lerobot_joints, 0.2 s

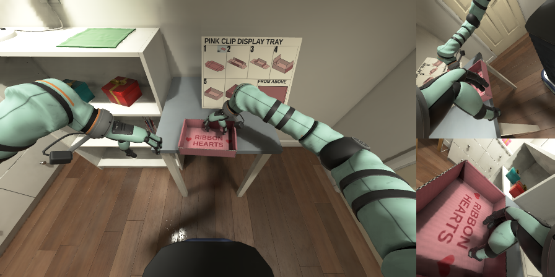R joints 74 37 -50 82 100 -78 3, 580 -31 822, -3 -5 -100, 33 94 -6, 57, tips 13 5 104, 18 74 106, 3 75 105. L joints 50 74 -20 131 124 -86 13, 402 176 937, 1 0 -100, -26 97 0, 49, tips 12 -9 104, 18 -71 106, 4 -70 105. Torso joints 162. Base. Head 0 39. Camera 198 1 1267, 61 0 -79, 0 -100 0
{"right_j1.pos": 73.9, "right_j2.pos": 36.6, "right_j3.pos": -50.4, "right_j4.pos": 82.2, "right_j5.pos": 100.1, "right_j6.pos": -78.1, "right_j7.pos": 3.5, "right_grip.pos": 71, "right_thumb_x.pos": 13.0, "right_thumb_y.pos": 4.7, "right_thumb_z.pos": 104.5, "right_index_x.pos": 18.1, "right_index_y.pos": 73.9, "right_index_z.pos": 105.7, "right_middle_x.pos": 3.0, "right_middle_y.pos": 74.8, "right_middle_z.pos": 105.2, "left_j1.pos": 50.3, "left_j2.pos": 74.2, "left_j3.pos": -19.8, "left_j4.pos": 131.5, "left_j5.pos": 123.9, "left_j6.pos": -85.6, "left_j7.pos": 13.3, "left_grip.pos": 61, "left_thumb_x.pos": 12.3, "left_thumb_y.pos": -8.6, "left_thumb_z.pos": 104.3, "left_index_x.pos": 17.6, "left_index_y.pos": -70.6, "left_index_z.pos": 105.6, "left_middle_x.pos": 3.7, "left_middle_y.pos": -70.1, "left_middle_z.pos": 105.3, "t1.pos": 162.3, "forward.pos": 0.0, "left.pos": 0.0, "turn_left.pos": 0.0, "pan.pos": 0.1, "tilt.pos": 39.0}

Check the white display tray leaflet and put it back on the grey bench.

{"right_j1.pos": 75.7, "right_j2.pos": 34.5, "right_j3.pos": -50.4, "right_j4.pos": 76.1, "right_j5.pos": 97.6, "right_j6.pos": -76.5, "right_j7.pos": 4.5, "right_grip.pos": 70, "right_thumb_x.pos": 13.1, "right_thumb_y.pos": 4.5, "right_thumb_z.pos": 104.5, "right_index_x.pos": 18.2, "right_index_y.pos": 73.7, "right_index_z.pos": 105.8, "right_middle_x.pos": 3.1, "right_middle_y.pos": 73.3, "right_middle_z.pos": 105.6, "left_j1.pos": 50.3, "left_j2.pos": 74.3, "left_j3.pos": -19.9, "left_j4.pos": 131.5, "left_j5.pos": 124.3, "left_j6.pos": -85.6, "left_j7.pos": 13.4, "left_grip.pos": 61, "left_thumb_x.pos": 12.4, "left_thumb_y.pos": -8.3, "left_thumb_z.pos": 104.3, "left_index_x.pos": 17.5, "left_index_y.pos": -70.3, "left_index_z.pos": 104.8, "left_middle_x.pos": 3.7, "left_middle_y.pos": -70.3, "left_middle_z.pos": 105.4, "t1.pos": 162.2, "forward.pos": -0.2, "left.pos": 0.0, "turn_left.pos": 0.0, "pan.pos": 0.0, "tilt.pos": 39.0}
